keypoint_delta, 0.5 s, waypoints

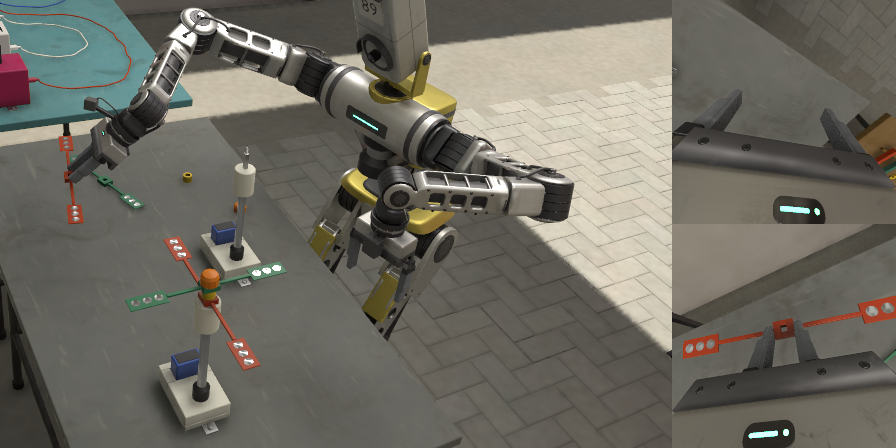R -400 1021 1456, -68 70 -23, -31 0 95, 28. L 226 995 1193, 0 100 0, 73 0 -68, 110. Base. Camera 1177, 9 59 80, 99 -15 0

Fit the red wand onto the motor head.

R651396480511500490505500478 L500500500 B500500500
